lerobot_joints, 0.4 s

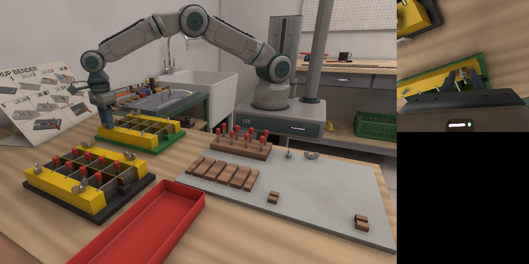R joints 45 57 -5 58 4 66 -35, 509 -497 74, -2 0 -100, -26 -97 1, 38. Torso joints 504. Base. Camera 1043 167 371, -81 -43 -40, -46 89 -3
{"j1.pos": 45.2, "j2.pos": 56.9, "j3.pos": -5.1, "j4.pos": 58.2, "j5.pos": 3.9, "j6.pos": 65.5, "j7.pos": -34.8, "grip.pos": 34, "t1.pos": 504.1, "forward.pos": 0.0, "left.pos": 0.0, "turn_left.pos": 0.0}

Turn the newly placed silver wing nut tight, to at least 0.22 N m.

{"j1.pos": 45.2, "j2.pos": 56.9, "j3.pos": -5.1, "j4.pos": 58.2, "j5.pos": 3.9, "j6.pos": 65.5, "j7.pos": -34.8, "grip.pos": 0, "t1.pos": 504.1, "forward.pos": -0.1, "left.pos": 0.0, "turn_left.pos": 0.0}
